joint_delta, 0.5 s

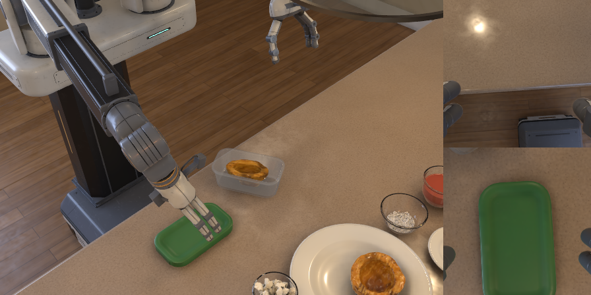R joints 11 91 270 18 -94 -9, 731 -221 77, 0 31 -95, 100 -1 0, 115, tips 0 -66 146, 12 65 146, -12 65 146. L joints 11 106 46 6 -87 73, 573 249 194, 33 -4 -94, -11 -99 0, 102, tips 0 60 145, 12 -59 147, -12 -59 147. Torso joints 705. Camera 1299 -592 873, -57 46 -67, 66 75 -4

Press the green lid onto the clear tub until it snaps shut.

R501470499500528490501t500500500i500500500m500500500 L500500500500500500501i500500500m500500500
